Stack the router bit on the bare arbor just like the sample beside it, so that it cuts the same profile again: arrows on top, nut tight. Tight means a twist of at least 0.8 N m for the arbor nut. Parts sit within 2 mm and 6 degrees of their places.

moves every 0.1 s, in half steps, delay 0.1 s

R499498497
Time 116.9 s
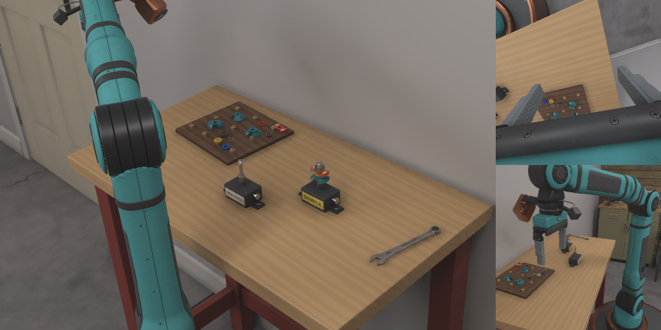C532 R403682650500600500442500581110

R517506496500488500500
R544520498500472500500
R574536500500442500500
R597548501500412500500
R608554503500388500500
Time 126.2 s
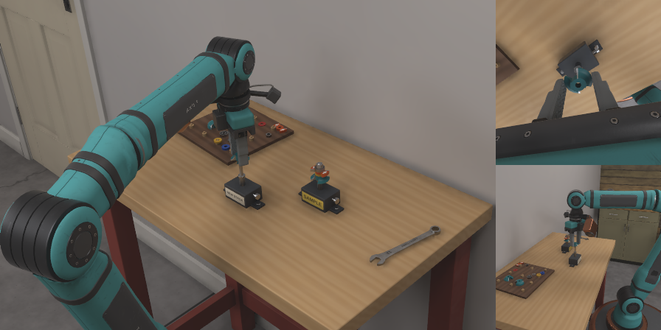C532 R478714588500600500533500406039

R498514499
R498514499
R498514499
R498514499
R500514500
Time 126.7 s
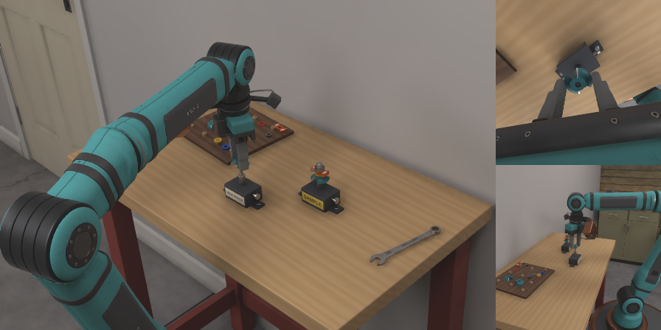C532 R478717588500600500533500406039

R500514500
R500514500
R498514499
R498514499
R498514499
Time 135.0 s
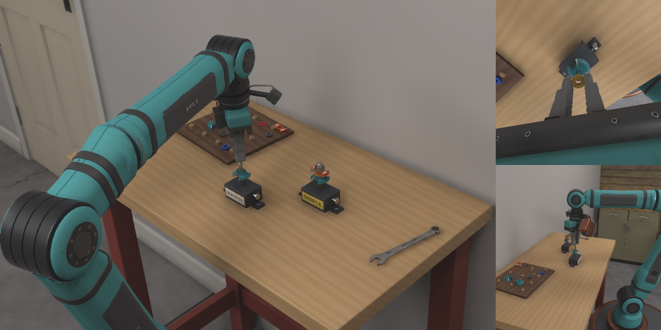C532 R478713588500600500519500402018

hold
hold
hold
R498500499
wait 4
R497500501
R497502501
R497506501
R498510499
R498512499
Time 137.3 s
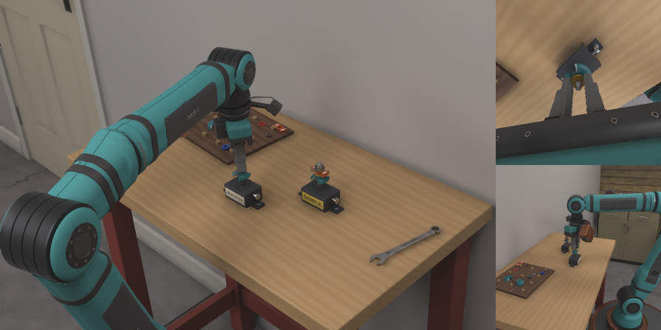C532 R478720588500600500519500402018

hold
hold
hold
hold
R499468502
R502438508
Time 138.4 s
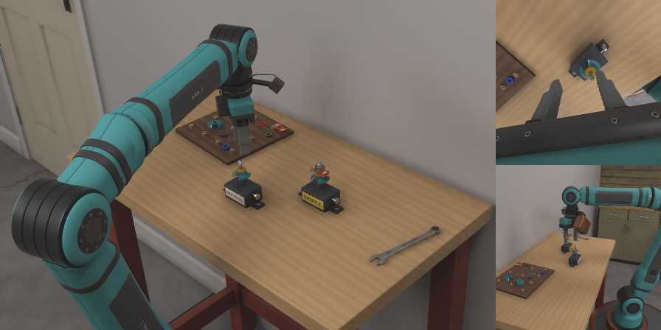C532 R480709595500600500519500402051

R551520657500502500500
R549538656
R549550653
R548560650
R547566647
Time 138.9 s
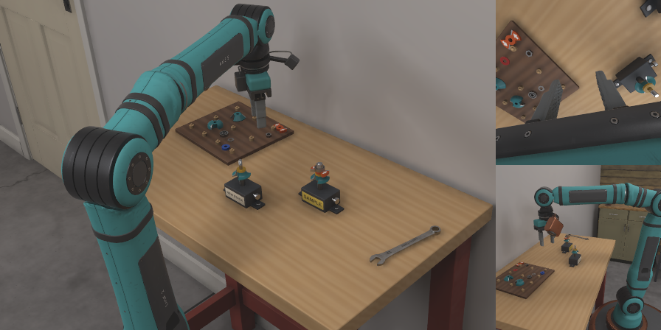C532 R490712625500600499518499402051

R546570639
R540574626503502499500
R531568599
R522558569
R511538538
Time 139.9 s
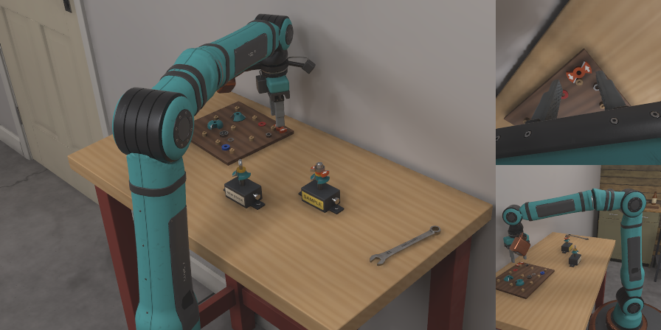C532 R500731657500600500518500402051

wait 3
R500496496
hold
hold
R499508497
R499518494
R499526494
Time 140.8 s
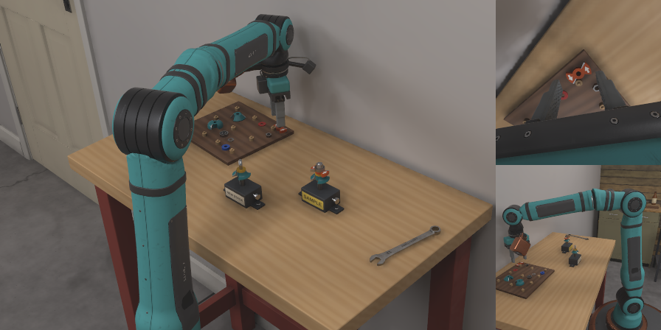C532 R500731656500600500518500402051

R500528496
R499524497
R499520497
hold
R499504497
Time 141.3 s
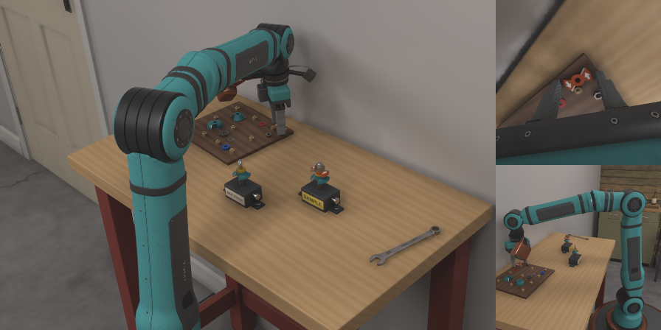C532 R500737656500600500518500402051

hold
R499498497500500500460
R499498497500500500460
R499496497500500500460
R499496497500500500490
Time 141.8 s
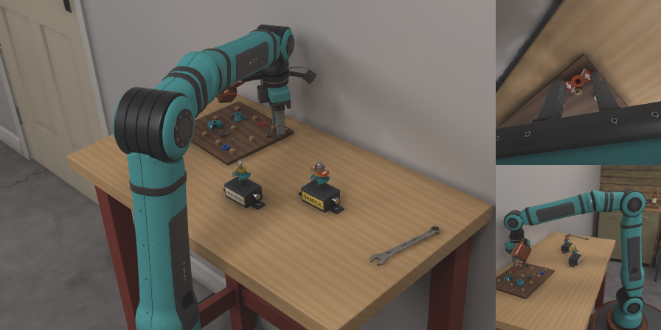C532 R500737656500600500518500402040

R499496497500500500490
R499496497500500500490
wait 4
R499472497
R498444492
R490420467500498500500
R479412436500496500500
R466416402500492500500
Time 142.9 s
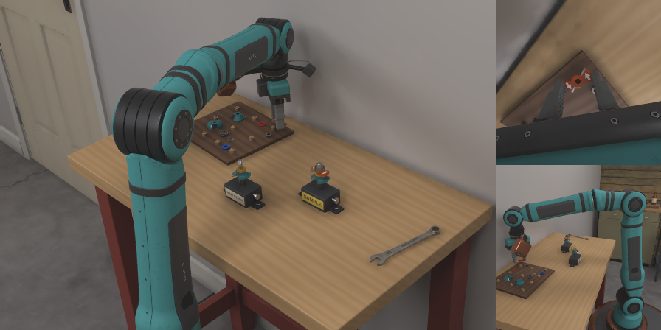C532 R500731655500600500518500402039

R457424375500490500500
R453436360500486500500
R449448350500486500500
R449456348500486500500
R448462345500486500500
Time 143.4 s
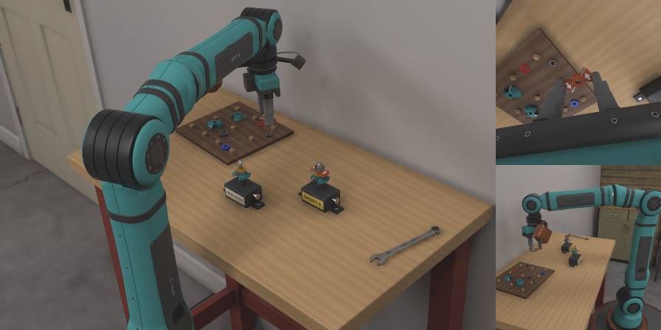C532 R493717633500600500525500403039

R447468342498486499500
R446474344498486499500
R448482349497486501500
R452492361499488502500
R462504390499490502500
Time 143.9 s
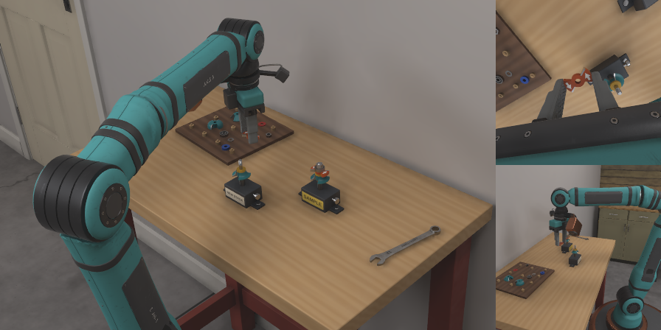C532 R483711603500600501534500406039

R473512420
R484512454
R492508476
hold
hold
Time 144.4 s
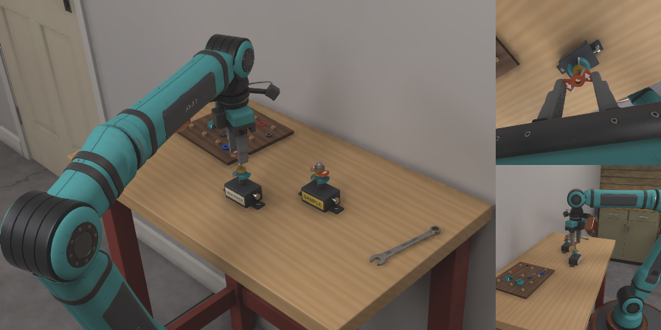C532 R477713588500600500538500408039

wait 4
R497500501
hold
hold
R497498501
hold
hold
hold
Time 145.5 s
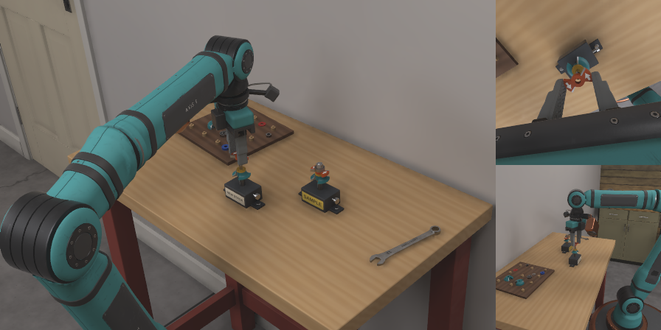C532 R477713587500600500538500408039

R500500500
R500504500
R500508500
R498512499
R498514499
R498514499
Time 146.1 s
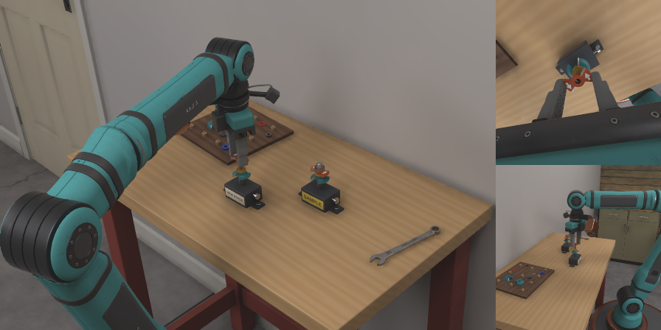C532 R477715588500600500538500408039

R498516499
R498514499
R498514499
R498514499
R498514499
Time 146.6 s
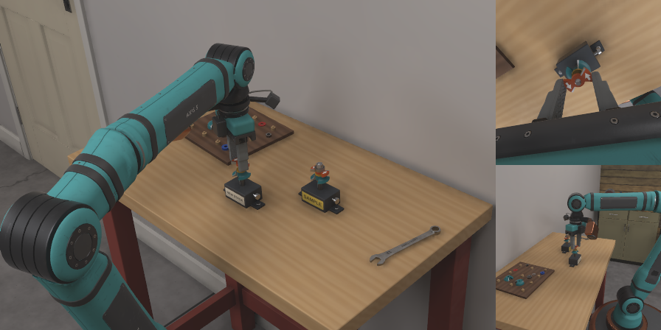C532 R477718588500600500538500408039

R498512499500500500511
R498508499
hold
hold
hold
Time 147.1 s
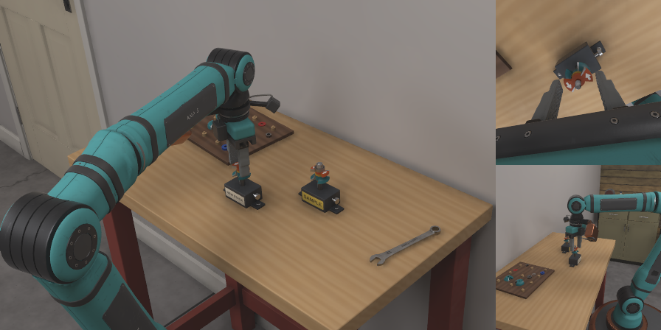C532 R477720587500600500538500408050

hold
R499474502
R496450509
R493436533500504500500
R489440562500510500500
R482460598500518500500
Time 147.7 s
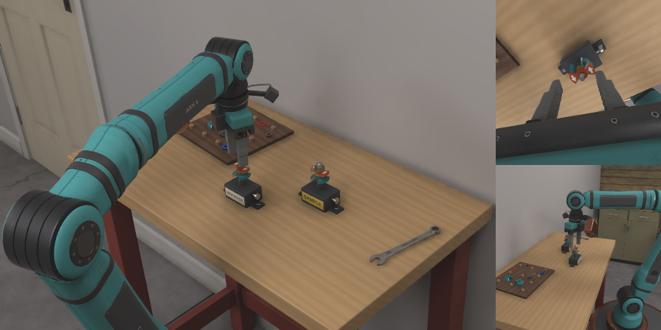C532 R477713590500600500537500407050

R478482626500528500479
R473504645500536500500
R471522651500540500500
R470534652500542500500
R470544650503542499500
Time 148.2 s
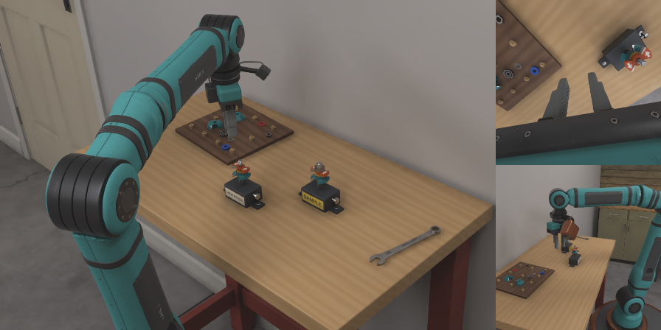C532 R473712615500600499517499402029

R471550648503542499500
R471556644503542499500
R475562634502538501500
R478564622502534501500
R484560595502526501500
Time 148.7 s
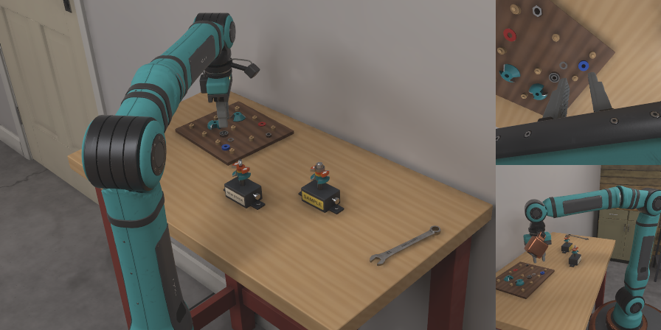C532 R467722643500600499490499401029

R488550566
R492534535
hold
R498506503
hold
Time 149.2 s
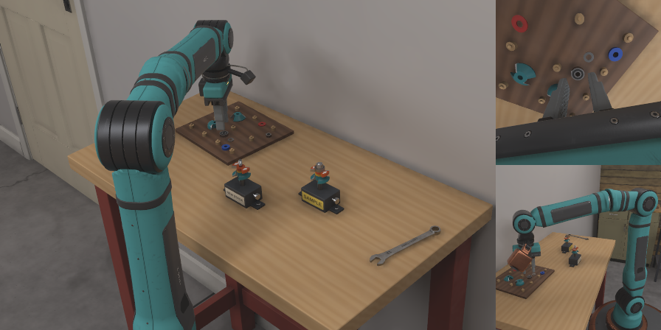C532 R465730654500600500481500402029

hold
R499498497500502500500
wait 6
R500496496
hold
hold
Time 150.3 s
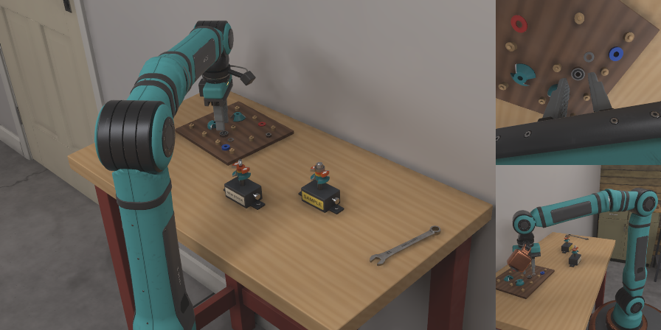C532 R465731654500600500480500402029

R501508498
R501518498
R501528498
R501528498
R499524497
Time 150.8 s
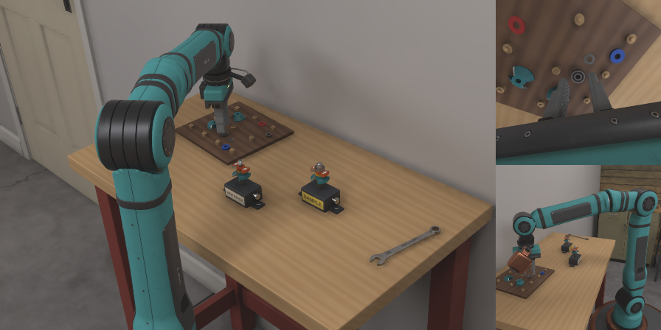C532 R466733654500600500480499402029

R499518497
R499512497
hold
hold
R499498497500500500471
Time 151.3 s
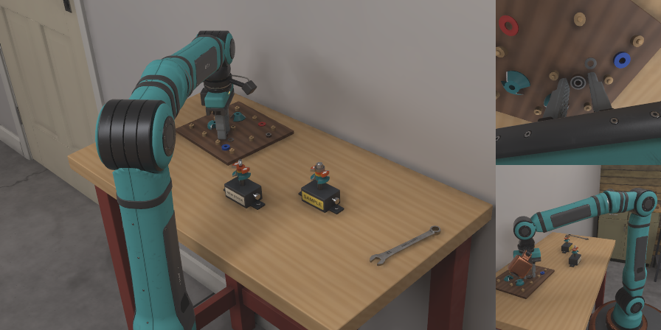C532 R466737654500600500480500402029

hold
hold
hold
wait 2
R503472481
R506448461
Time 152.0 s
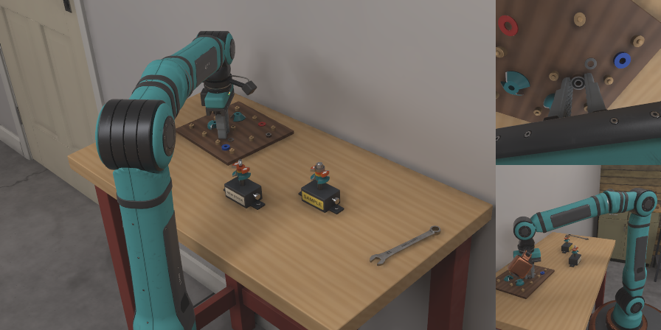C532 R466737654500600499480499402020

R514426423503502499500
R519418390501504498500
R524420363500506500500
R526424350500508500500
R527432344500508500500
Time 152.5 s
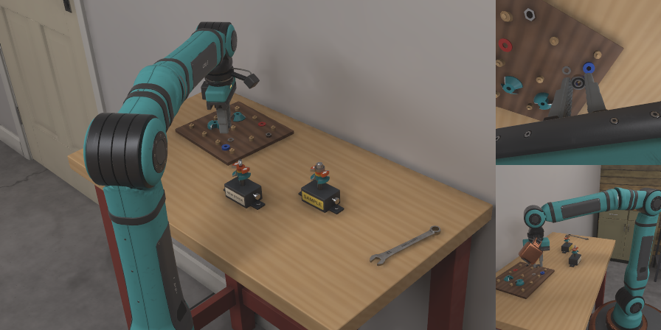C532 R468725640500600500479500402020

R527440341498508499500
R529446338498508499500
R527452337498508499500
R527462341
R525476354498506499500
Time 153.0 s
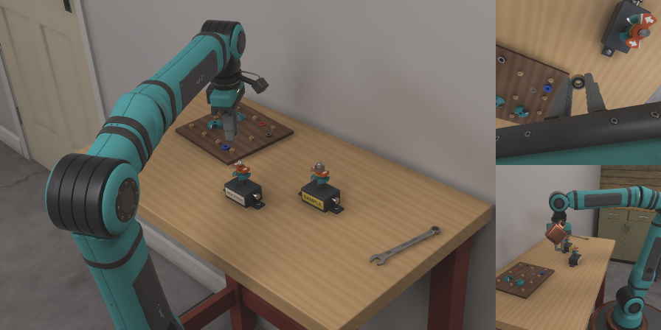C532 R474713610500600501473501404020

R519496386
R513512420
R506516454
R502512478
hold
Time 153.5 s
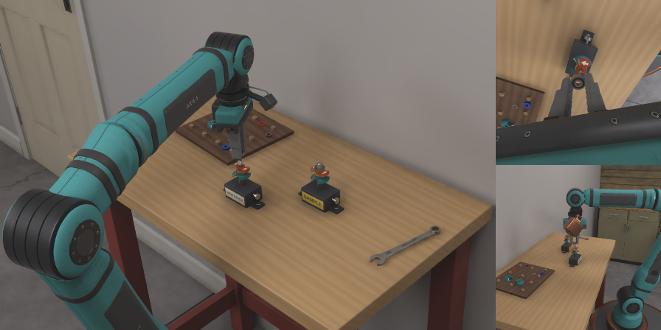C532 R478712588500600500471500404020

hold
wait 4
R497500501
hold
hold
hold
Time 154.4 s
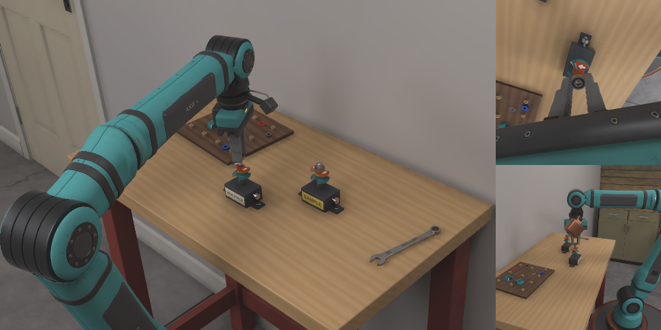C532 R478713588500600500471500404020

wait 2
R500500500
R500506500
R500510500
R498512499
R498514499
R498514499
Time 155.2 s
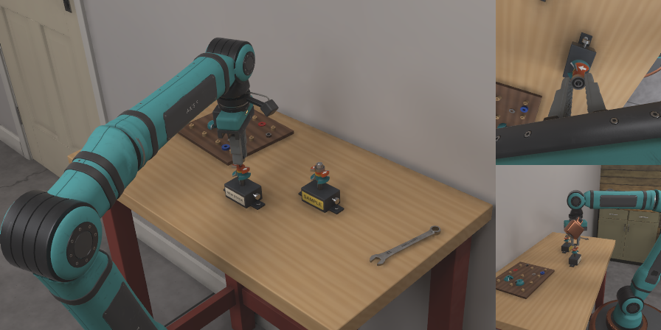C532 R478715588500600500471500404020

R498514499
R498514499
hold
hold
hold
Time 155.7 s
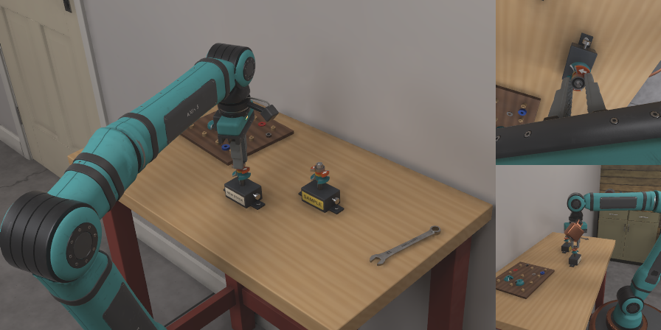C532 R478718588500600500471500404020

R498502499500502500510
hold
R498500499
R498490499
R498482499
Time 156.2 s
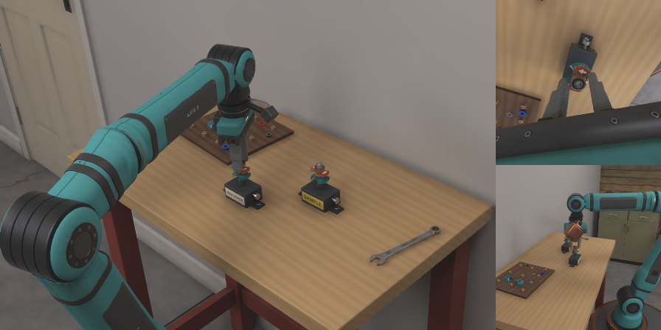C532 R478718588500600500470500405030

R498480499
hold
hold
hold
R498498499500500500483
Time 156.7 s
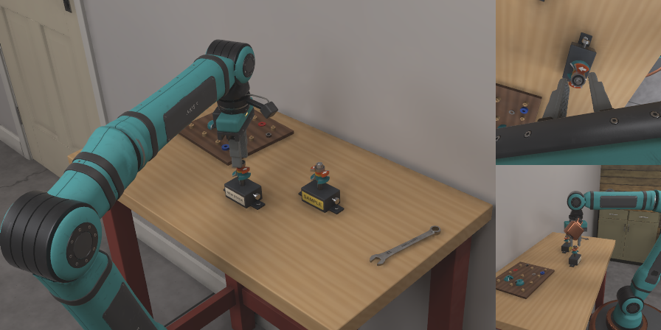C532 R478716588500600500470500405030

hold
hold
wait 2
R498502499
R498508499
R498512499
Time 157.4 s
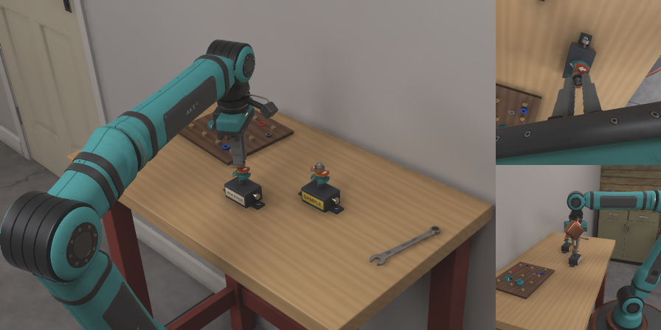C532 R478716588500600500470500405013

R498514499
R498518499
R498520499
R498520499
hold
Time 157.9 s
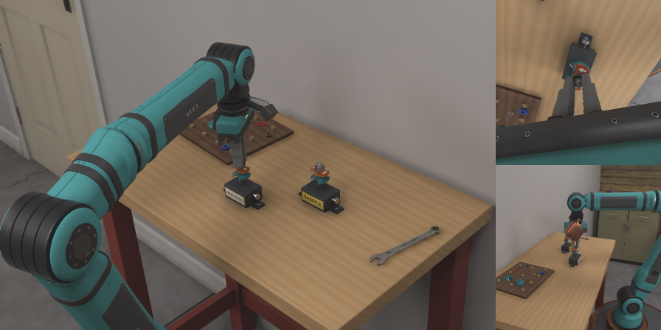C532 R478717588500600500470500405013

R498510499
R498504499
R498498499
R498494499
hold
R498494499
hold
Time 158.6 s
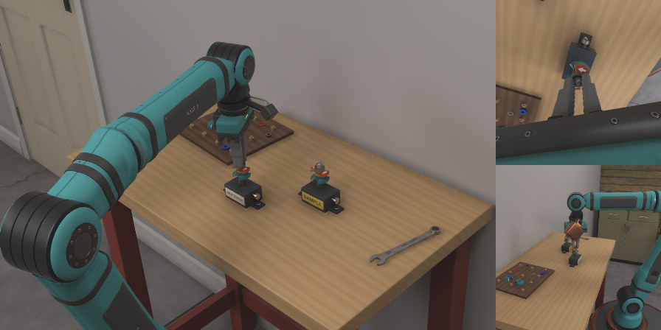C532 R478717588500600500470500405013

hold
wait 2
R498478503
R497464512
R493462543
R489474579500500500513
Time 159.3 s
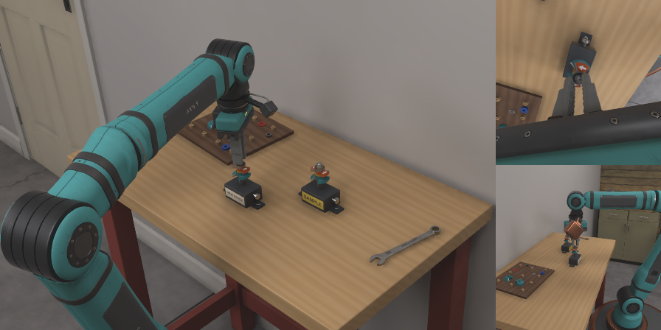C532 R478714588500600500470500405013

R485496614
R482516638
R479532651500502500500
R477542657502502501500
R475548656502502501500
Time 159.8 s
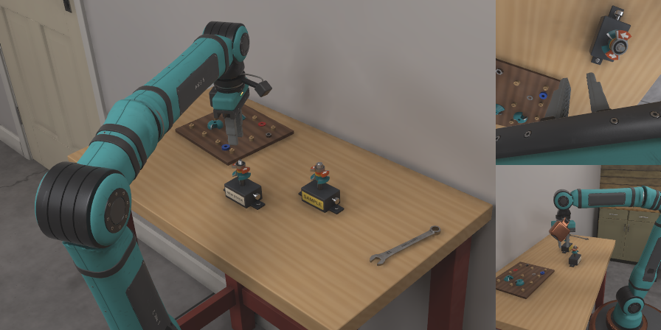C532 R475714609500600500470500405026

R477554654502502501500
R478558645
R481560633502502501500
R485558604
R489552572
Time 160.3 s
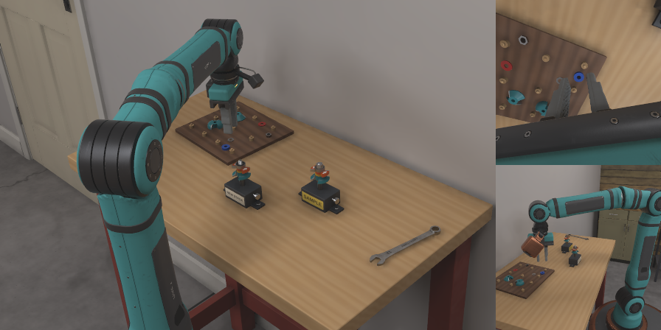C532 R471724638500600499468499405026

R494534539
hold
hold
R500500500
hold
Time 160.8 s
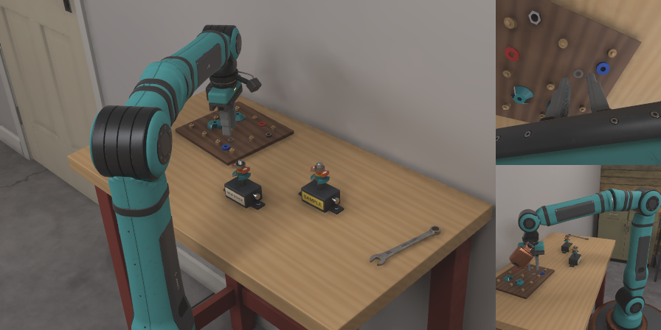C532 R470731648500600500468500405026

hold
R499508497
R499518497
R499526497
R499528497
R500526496
